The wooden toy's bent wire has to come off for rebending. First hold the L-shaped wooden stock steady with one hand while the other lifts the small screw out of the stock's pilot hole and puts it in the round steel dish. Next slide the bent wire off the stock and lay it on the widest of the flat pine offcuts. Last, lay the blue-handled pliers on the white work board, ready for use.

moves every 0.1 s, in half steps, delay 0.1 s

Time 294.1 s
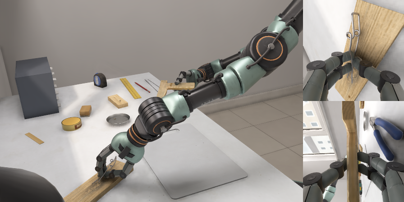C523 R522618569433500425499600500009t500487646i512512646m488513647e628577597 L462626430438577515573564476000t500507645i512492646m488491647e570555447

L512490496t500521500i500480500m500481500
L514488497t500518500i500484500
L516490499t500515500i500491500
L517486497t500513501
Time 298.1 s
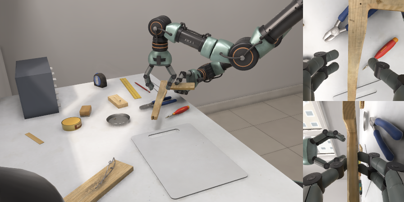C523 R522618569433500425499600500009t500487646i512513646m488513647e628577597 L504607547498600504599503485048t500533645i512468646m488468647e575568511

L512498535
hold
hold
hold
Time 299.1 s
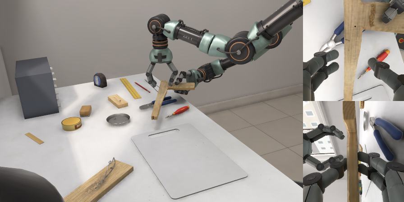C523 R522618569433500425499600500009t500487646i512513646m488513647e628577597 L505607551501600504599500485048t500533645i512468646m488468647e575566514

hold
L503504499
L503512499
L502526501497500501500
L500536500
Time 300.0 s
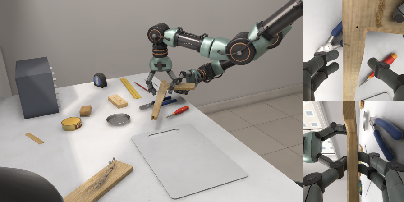C523 R522618569433500425499600500009t500487646i512513646m488513647e628577597 L505617552501600503599500485048t500533645i512468646m488468647e575566514

L502498501500500500500
hold
hold
hold
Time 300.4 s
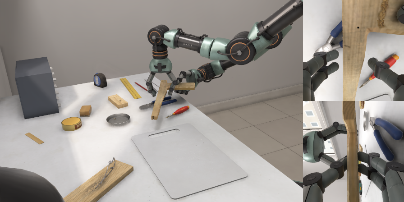C523 R522618569433500425499600500009t500487646i512513646m488513647e628577597 L504617552501600502599500485048t500533645i512468646m488468647e575566515

hold
Lt500495500i500505500m500505500
hold
Lt500495500m500505500
Lt500495500i500505500m500505500
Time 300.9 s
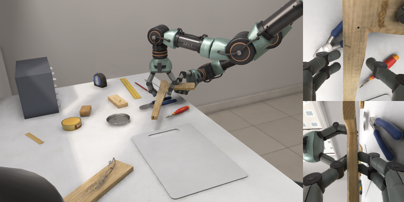C523 R522618569433500425499600500009t500487646i512513646m488513647e628577597 L504617552501600502599500485039t500528645i512472646m488472647e575566515

Lt500495500i500505500m500505500
Lt500495500i500505500m500505500
Lt500495500i500505500m500505500
L503498499t500501500i500500501m500502500
Lt500491497i500507498m500507498
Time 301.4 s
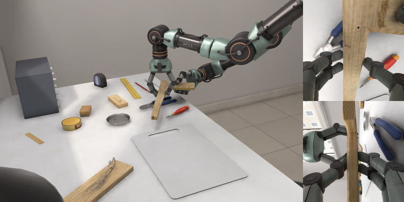C523 R522618569433500425499600500009t500487646i512513646m488513647e628577597 L504617552501600502599500485031t500524646i512476647m488477647e575566515

Lt500481493i500514495m500514495
Lt500474488i500520492m500520492
Lt500475489i500519493
Lt500475489i500519493m500520493
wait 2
Rt500514494i500491497m500489496
Rt500500501i500499500m500499500
Rt500498500i500501500m500501500
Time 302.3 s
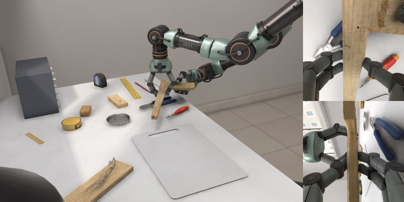C523 R522618569433500425499600500010t500486646i512513646m488513647e628577597 L505617552501600502599500485027t500522645i512478646m488478646e575566515

Rt500498500i500503500m500503500
Rt500497499i500504500m500504500
Rt500493499i500508500m500508499
hold
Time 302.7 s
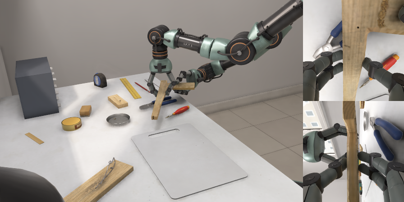C523 R522618569433499425499600500017t500483646i512516646m488517647e628577597 L505617552501600502599500485027t500522645i512478646m488478646e575566515

Ri500504500m500504499
Rm500501500
hold
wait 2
R507496505
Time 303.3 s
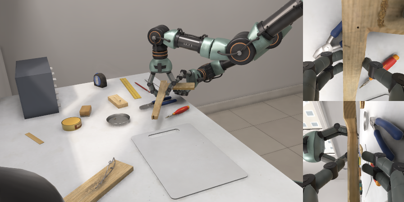C523 R522618569433499425499600500027t500477646i512521646m488521646e628577597 L505617552501600502599500485027t500522645i512478646m488478646e575566515

R512496511
R521498519
R531498529
R541494540
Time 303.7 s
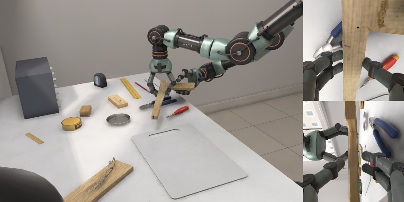C523 R526618573433500425499600500027t500477646i512521646m488521646e632579598 L505617552501600502599500485027t500522645i512478646m488478646e575566515

R548490550
R555482557
R561476566
R560474565
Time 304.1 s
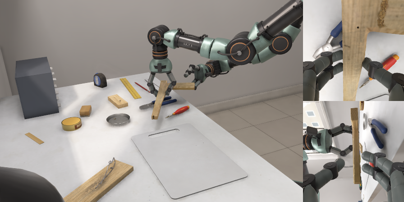C523 R536615585433500425499600501027t500477646i512521646m488521646e644585601 L505617552501600502599500485027t500522645i512478646m488478646e575566515

R554476556
R539482539
R518490517
hold
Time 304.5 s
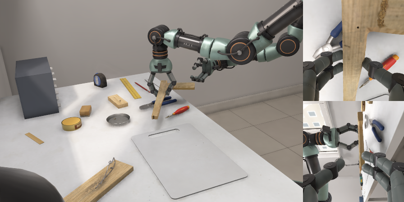C523 R544611594433500425499600500027t500477646i512521646m488521646e652587605 L505617552500600502599500485027t500522645i512478646m488478646e575566515

hold
hold
hold
L506494487500496500500
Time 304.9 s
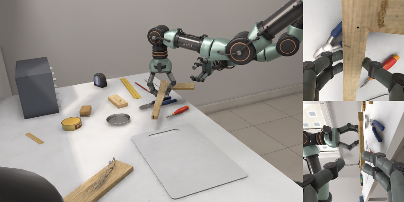C523 R544611593433499425499600500027t500477646i512521646m488521646e652587605 L505617552500600502599500485027t500522645i512478646m488478646e575566515

L508492471498494499500
L511490449498488499500
L515490428498484499500
L521492410498480499500
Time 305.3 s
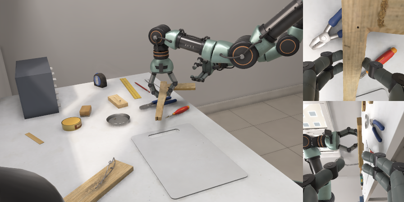C523 R544611593433499425499600500027t500477646i512521646m488521646e652587605 L506616543501600501600499493027t500522645i512478646m488478646e578571509

L522494397497476501500
L523498392497476501500
R503498499 L522502389498476499500
L522504389498476499500
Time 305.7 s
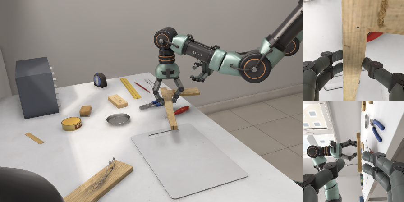C523 R544611593433499425499600500027t500477646i512521646m488521646e652587605 L511616520500600500599500510027t500522645i512478646m488478646e582578491

L522504389497476498500
L522506389497478498500
L522504394498478499500
L524504390498476499500
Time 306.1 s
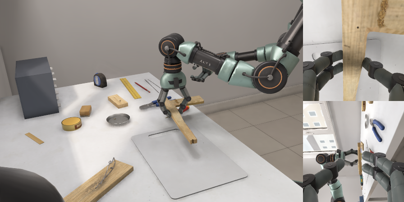C523 R544611593433499425499600500027t500477646i512521646m488521646e652587605 L515617497501600498596500527027t500522645i512478646m488478646e586579468

L523504392498476499500
L521508395497478501500
L521512398497482501500
L521516405498486499500
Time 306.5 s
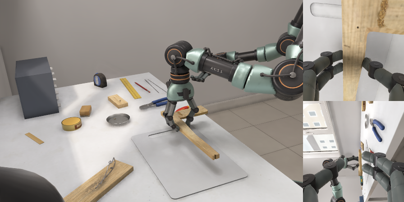C523 R544611593433499425499600500027t500477646i512521646m488521646e652587605 L519619475501600497591500541027t500522645i512478646m488478646e591571445

L519520419500490500500
L515526435500494500500
L511528452
L508524471
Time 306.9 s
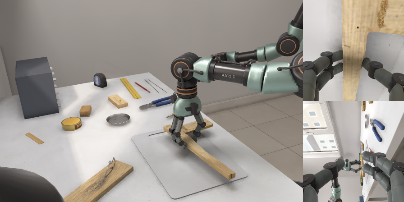C523 R544611593433500425499600500027t500477646i512521646m488521646e652587605 L522625461502600497589500546027t500522645i512478646m488478646e595564432

L506522485
L505516493
L504510498
L503504499
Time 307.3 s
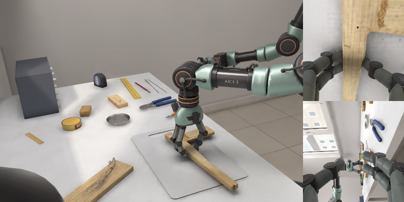C523 R544611593433500425499600500027t500477646i512521646m488521646e652587605 L523629459502600497589500546027t500522645i512478646m488478646e596564432

hold
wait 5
L501494503
hold
hold
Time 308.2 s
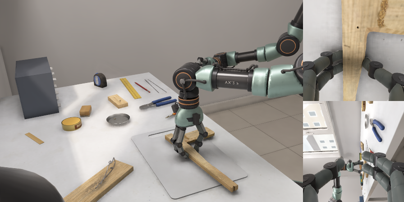C523 R544611593433500425499600500027t500477646i512521646m488521646e652587605 L522629459502600497589500546027t500522645i512478646m488478646e596564432

L504498501t500476490i500520493
hold
L503500499
L502502501
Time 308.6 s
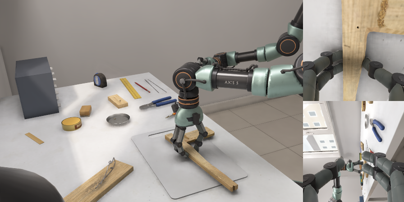C523 R544611593433500425499600500027t500477646i512521646m488521646e652587605 L523630459502600497589500546027t500522645i512478646m488478646e596564432

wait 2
L503498499
hold
Lt500482493i500515495m500515495
Lt500494498i500505499m500505499
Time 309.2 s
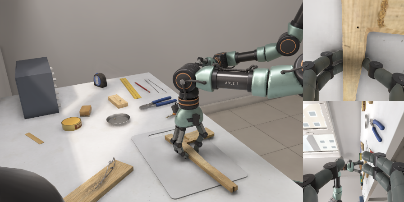C523 R544611593433500425499600500027t500477646i512521646m488521646e652587605 L523630459502600497589500546027t500522645i512478646m488478646e596565433

Lt500501500i500499500m500499500
Lt500502500i500498500m500498500
Lt500502500i500496500m500496500
Lt500503500i500495500m500496500
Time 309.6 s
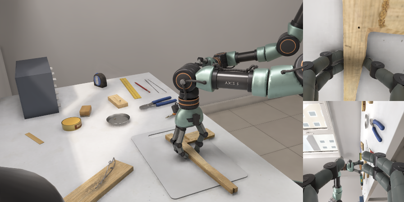C523 R544611593433500425499600500027t500477646i512521646m488521646e652587605 L523630459502600497589500546032t500525645i512476646m488476646e596565433

Lt500512500i500486500m500488500
Lt500517500i500479500m500485500
Lt500514500i500479500m500487500
Lt500507500i500483499
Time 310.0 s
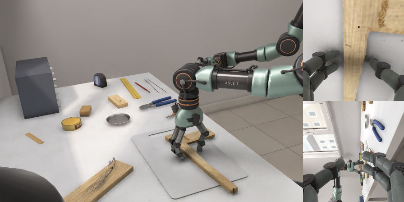C523 R544611593433499425499600500027t500477646i512521646m488521646e652587605 L523630459502600497589500546062t500540645i512459646m488462647e596565433

Li500489499
Li500501500
Li500507501
L502494501i500508501
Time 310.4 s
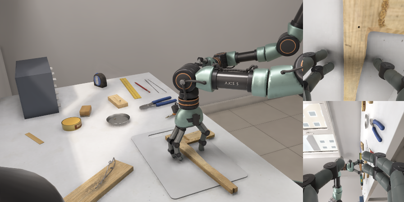C523 R544611593433500425499600500027t500477646i512521646m488521646e652587605 L523630459502600497589500546068t500542645i512453646m488460647e596565433

L502488501i500506501
L502476504
L503468507499502502500
L499462519499508504500
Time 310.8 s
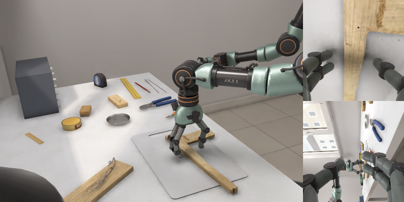C523 R544611593433500425499600500027t500477646i512521646m488521646e652587605 L523626459501600497589500545066t500542645i512459647m488459647e596563431

L496460534500514507500
L491464552500522510500
L489474565498526513500
L489480577499530516500
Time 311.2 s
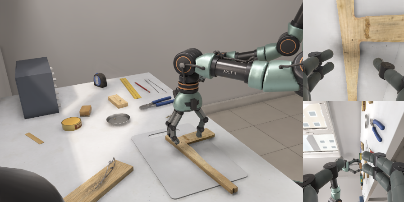C523 R544611593433500425499600500027t500477646i512521646m488521646e652587605 L520620469494600497594507532065t500542645i512459647m488459647e595566435

L488482581500534517500
L487484583500534517500
L488486581499534516500
L487484583498534518500
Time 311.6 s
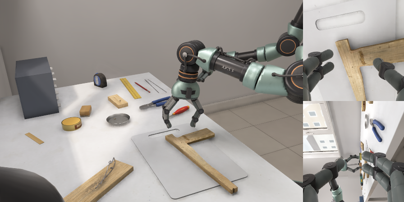C523 R544611593433500425499600500027t500477646i512521646m488521646e652587605 L517617486481598499598518509065t500542645i512459647m488459647e596576448

L487484583499534519500
L485486582499534516500
L486488580497534515500
L485490582497534512500
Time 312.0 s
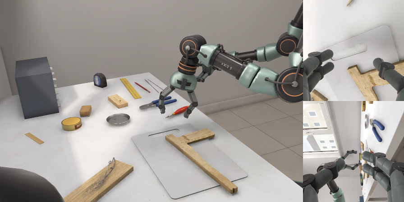C523 R544611593433500425499600500027t500477646i512521646m488521646e652587605 L513614503471595504594530484065t500542645i512459647m488459647e597584465

L485496582495532507500
L485502582492532502500
L484506584488534497500
L483508585486534493500
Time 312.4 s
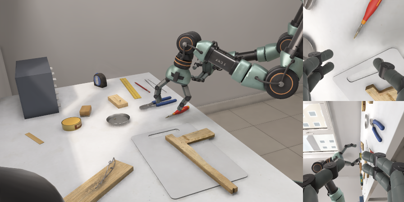C523 R544611593433499425499600500027t500477646i512521646m488521646e652587605 L510615521470595506587529460065t500542645i512459647m488459647e595585486

L483508585485532490500
L483510585485534490500
L484510584484534491500
L484510584484532491500
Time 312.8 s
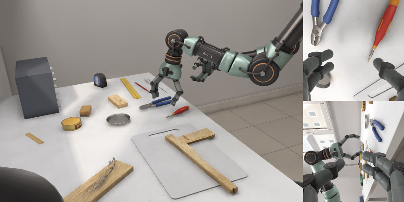C523 R544611593433499425499600500027t500477646i512521646m488521646e652587605 L506617538479598501576517438065t500542645i512459647m488459647e589579505

L484508584485532490500
L483508581487532491500
L485508575486530493500
L488508564489524495500
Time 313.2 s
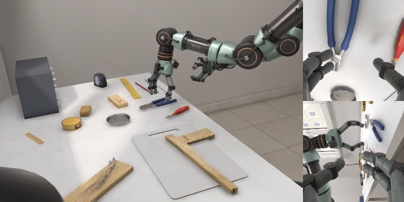C523 R544611593433499425499600500027t500477646i512521646m488521646e652587605 L502620555485599494561504421065t500542645i512459647m488459647e580568519

L491504552492520494500
L496502527495512497500
hold
hold
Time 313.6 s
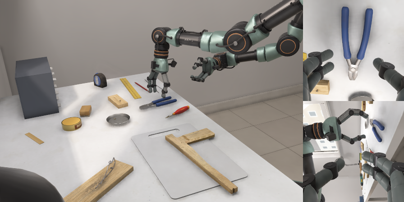C523 R544611594433499425499600500027t500477646i512521646m488521646e652587605 L501621562487599491553499415065t500542645i512459647m488459647e575560525

hold
hold
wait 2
L501498496
hold
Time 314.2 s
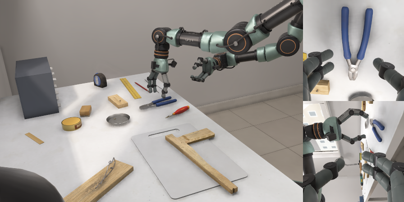C523 R544611593433499425499600500027t500477646i512521646m488521646e652587605 L501621562487599491553499415065t500542645i512459647m488459647e576560524

L502498497
hold
hold
L501504498501500498500
L499512497503500495500
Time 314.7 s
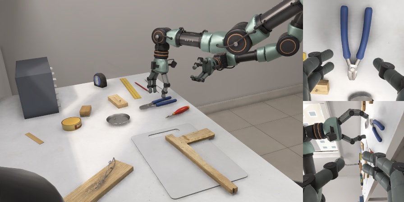C523 R544611593433499425499600500027t500477646i512521646m488521646e652587605 L501621562487599491553499415065t500542645i512459647m488459647e575560524

L497522493505500493500
L497528493506502492500
L497532493506502492500
L499526494506500495500
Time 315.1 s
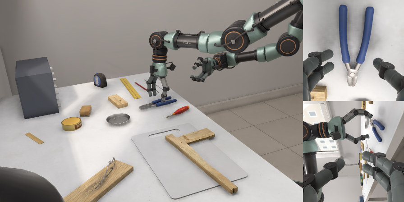C523 R544611593433499425499600500027t500477646i512521646m488521646e652587605 L500626561492600494552499415065t500542645i512459647m488459647e571556523

L502520497
L504514498
L503506499500500500500
hold
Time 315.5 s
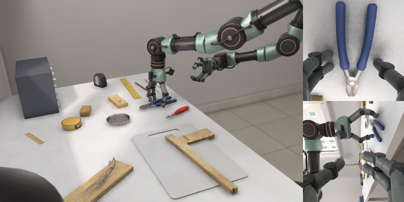C523 R544611593433499425499600500027t500477646i512521646m488521646e652587605 L500631561494600496553500415065t500542645i512459647m488459647e569554522

hold
Li500499500
Lt500496500i500504500m500504500
Lt500495500i500505500m500505500
Lt500495500m500505500
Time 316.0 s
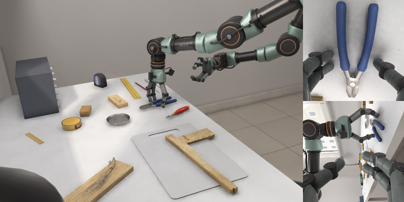C523 R544611593433499425499600500027t500477646i512521646m488521646e652587605 L499631561494600497553500415062t500540645i512460647m488461647e569554522

Lt500495500i500505500m500505500
Lt500495500i500505500m500505500
Lt500495500i500505500m500505500
Lt500495500i500505500m500505500
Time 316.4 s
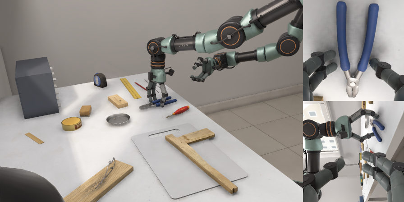C523 R544611593433499425499600500027t500477646i512521646m488521646e652587605 L499631561494600497553500415052t500534645i512464647m488467647e569554522

Lt500495500i500505500m500505500
Lt500501500i500505500m500505500
Lt500501500i500505500m500501500
Li500505500
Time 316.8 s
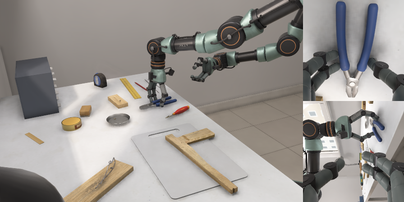C523 R544611593433499425499600500027t500477646i512521646m488521646e652587605 L499631561494600497553500415047t500533646i512469647m488470647e569554522

Lt500499500i500501500m500501500
Lt500489498i500506499m500508498
Lt500479494i500514497m500516496
Lt500473490i500520494m500521493
Lm500521494
Lt500474491i500521494m500522493
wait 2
L502492497
L503484495
